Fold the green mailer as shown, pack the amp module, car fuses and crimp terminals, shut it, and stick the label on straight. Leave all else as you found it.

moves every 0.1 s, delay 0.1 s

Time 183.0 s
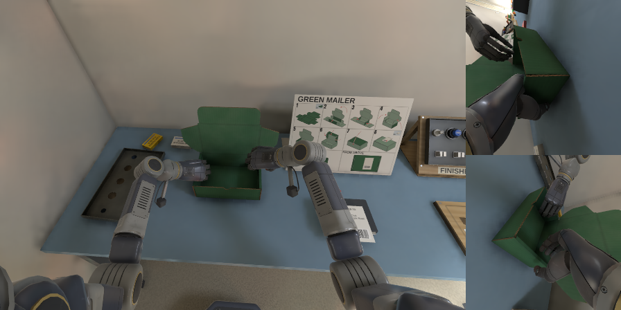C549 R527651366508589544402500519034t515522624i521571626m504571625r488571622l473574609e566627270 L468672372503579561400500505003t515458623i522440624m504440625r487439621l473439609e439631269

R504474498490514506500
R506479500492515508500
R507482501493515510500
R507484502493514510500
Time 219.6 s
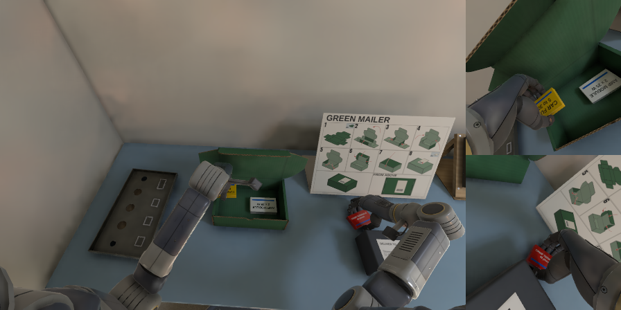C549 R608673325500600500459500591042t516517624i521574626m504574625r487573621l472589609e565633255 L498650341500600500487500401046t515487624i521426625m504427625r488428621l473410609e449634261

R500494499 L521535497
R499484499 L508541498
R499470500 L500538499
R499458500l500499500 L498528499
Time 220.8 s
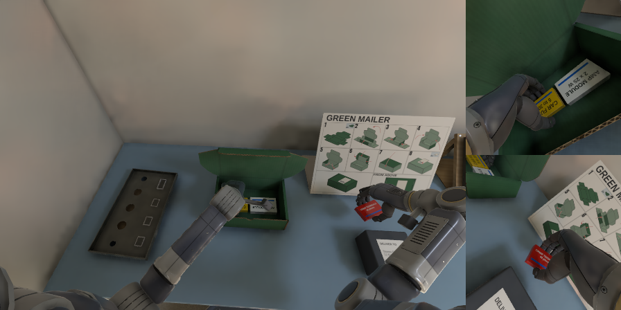C549 R608656325500600500459500591041t516517624i521574626m504574625r488573622l472585609e567632258 L506672340500600500486500401060t515493625i521418626m504419626r488420622l473406607e449635257

Ll499498499
Ll500503501
Rm501496499l500499500 Ll500505502
Ll500504502
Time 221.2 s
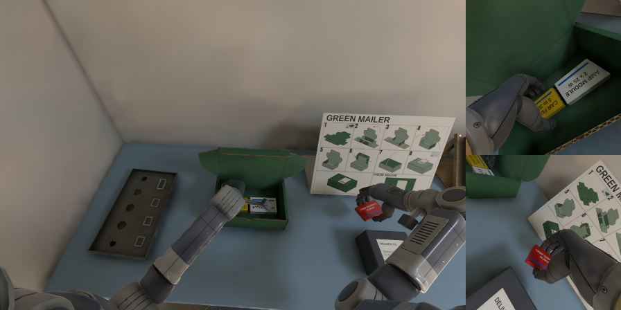C549 R608656325500600500459500591041t516517624i521574626m504574625r488573622l473584609e567632258 L506672340500600500486500401072t515497625i521410626m504410626r487410622l472403606e449635257

hold
Ll500503501
hold
hold
L499498499l500501500
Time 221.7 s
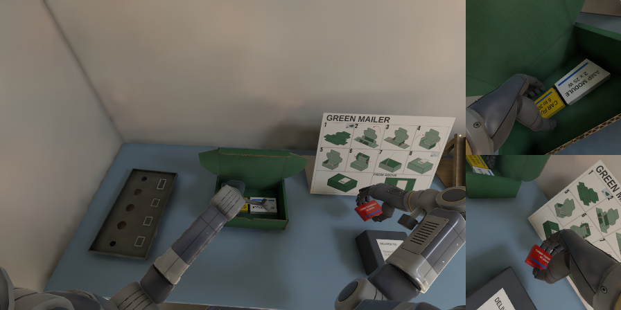C549 R608656325500600500459500591041t516517624i521574626m504574625r488573622l473583609e567632258 L506672340500600500486500401072t515497625i521410626m504410626r487410622l472408608e449635257

L499496499l500499500
L499486500l500499500
L500467500
L496455499
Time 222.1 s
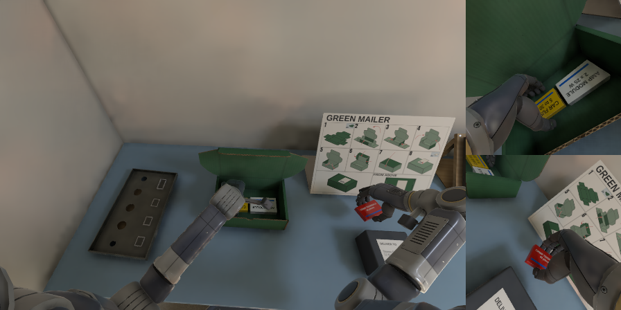C549 R608656325500600500459500591041t516517624i521574626m504574625r488573622l473583609e567632258 L506669341500600500486500401072t515497625i521410626m504410626r487410622l472407608e449635258

L489455499
L478462498500500499500t500493500i500506500m500507500r500508500l500510501
L464472497500499496500t500489500i500511500m500512500r500512500l500515501
L456480496499496491500t500489500i500510500m500512500r500512500l500513500
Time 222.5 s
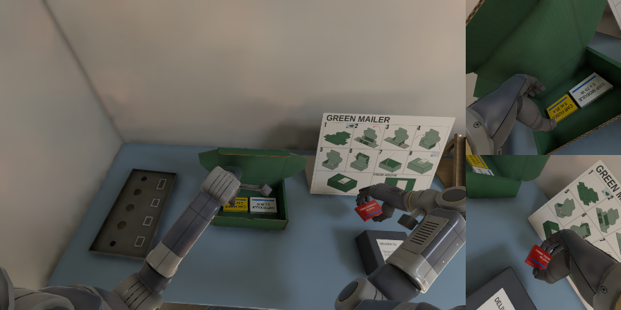C549 R608656325500600500459500591041t516517624i521574626m504574625r488573622l473583609e567632258 L501651340501600501486501401069t515495625i521411626m504412626r488412622l473410609e449634261

L456484494499494486500t500490500i500511500m500512500r500511500l500504500
L459487493500494483500t500490500i500505500m500506500r500505500l500504500
L462488492500493482500t500498500i500506500m500505500r500505500l500504500
L465489490500493482500t500497500i500504500r500502500
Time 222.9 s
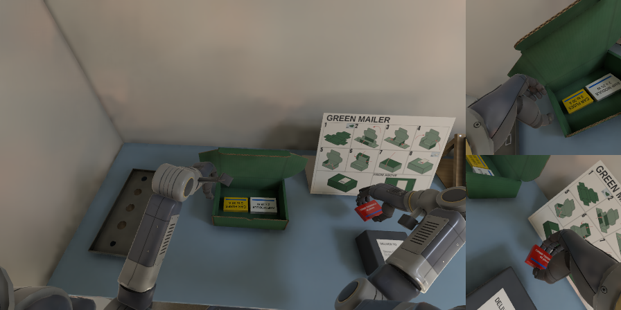C549 R608656325500600500459500591041t516517624i521574626m504574625r488573622l473583609e568632258 L483643338520598500494502400041t515482625i521424626m504427626r488426622l473423609e447636250

L467492489500493483500t500498499i500503499m500502499
R500499499 L470494488500493483500t501492499i500504499m500502499
L473496486499493482500t500498500i500501500m500500499
L479499488499495485500m500499500
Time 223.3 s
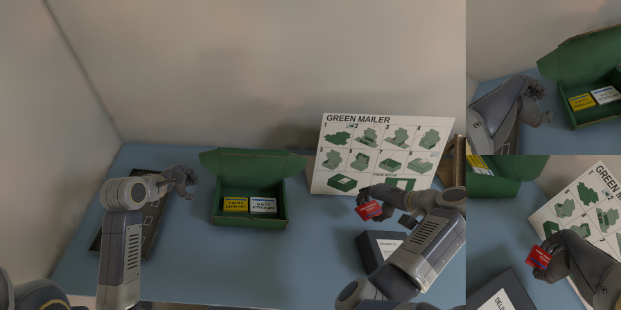C549 R608656325500600500459500591041t516517624i521574626m504574625r488573622l473583609e568632258 L470639334546589504505502400034t515477624i521429625m504429625r488428622l473426609e450636240

L490500493500497493500
L498500498
hold
hold
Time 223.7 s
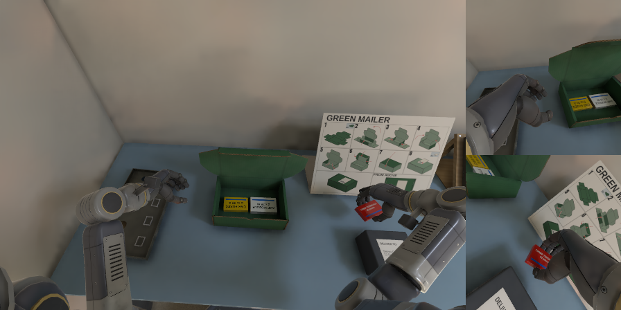C549 R609656325500600500459500591041t516517624i521574626m504574625r488573622l473583609e568632258 L465639331557582506511500401034t515477624i521429626m504429625r488428622l473426609e452635236

hold
hold
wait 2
R478490503500504500500
R457481506500508500500
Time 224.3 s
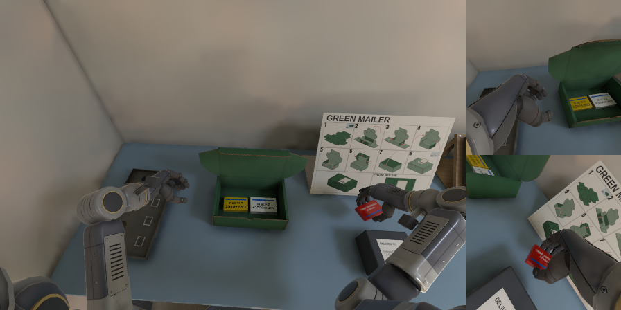C549 R609656325500600500459500591041t516517624i521574626m504574625r488573622l473583609e568632258 L465639331557582506511500401034t515477624i521429626m504429625r488428622l473426609e452635236

R449479507500510499500
R448482508500510500500
R449489509500510500500
R449495509500510500500
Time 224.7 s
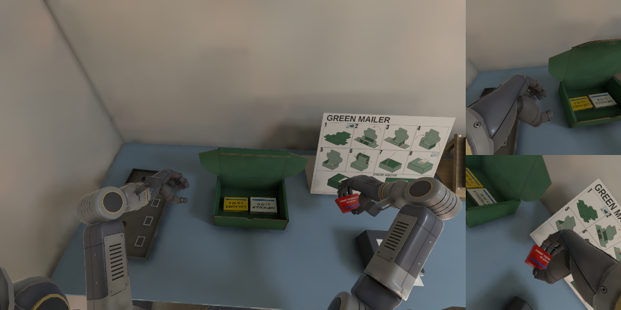C549 R588648329500600500472500596041t516517624i521574626m504574625r488573622l473583609e560634251 L465639331557582506511500401034t515477624i521429626m504429625r488428622l473426609e452635236

R448498509500510501500
R447499509501509501500
R447500509501509500500t501512499r499497499l500499500
R447501510500510500500
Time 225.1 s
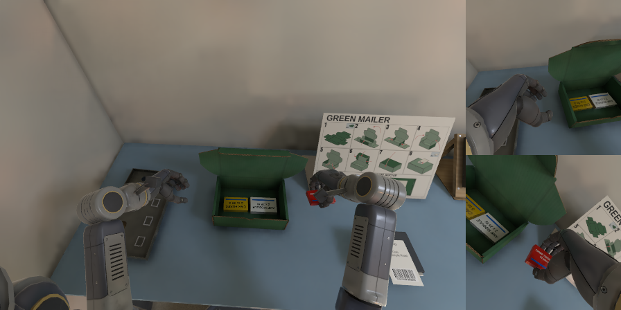C549 R565647334500600500486500599041t516517624i521574626m504574625r488573622l473583609e555635244 L465639331557582506511500401034t515477624i521429626m504429625r488428622l473426609e452635236

R448501509500510501500
R448502508500510501500
R449506505500507501500
R452511503501504500500
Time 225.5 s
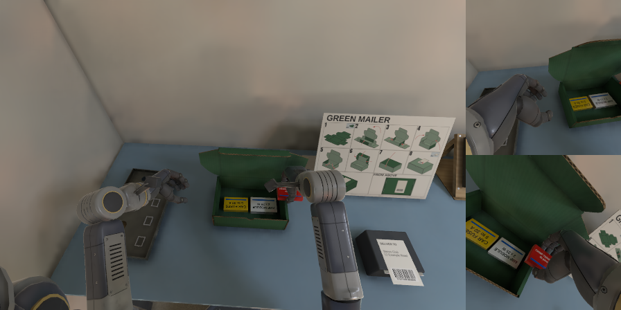C549 R542648338500600500501500600041t517517625i521574626m504573625r487572621l472583609e554635246 L465639331557582506511500401034t515477624i521429626m504429625r488428622l473426609e452635236

R465524502501502500500
R479534501
R491535499
R498529498t499509498i500495499m500497499r500499500l500499500
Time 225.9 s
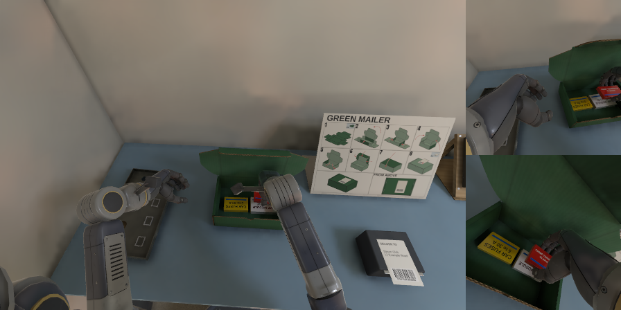C549 R526658340500600500505500600041t517517625i521574626m504573625r487572621l472582609e554635246 L465639331557582506511500401034t515477624i521429626m504429625r488428622l473426609e452635236

R501518499t500503500i500498500m500499500
R501509499500501500500t500499500i500501500m500501500r500501500l500501500
Rt500498500i500503500m500503500r500502500l500503500
R500500499t500497500i500504500m500504500r500504500l500505500
